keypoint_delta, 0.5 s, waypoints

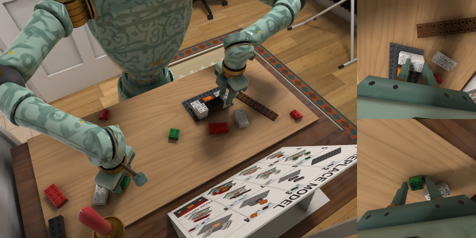R -155 657 243, 0 100 0, -35 0 -94, 46. L 164 632 530, 0 100 0, 48 0 -88, 30. Base. Camera 1470, 0 82 57, 100 0 0

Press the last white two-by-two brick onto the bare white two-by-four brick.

R498499501 L500501499486499527515499474 B500500500
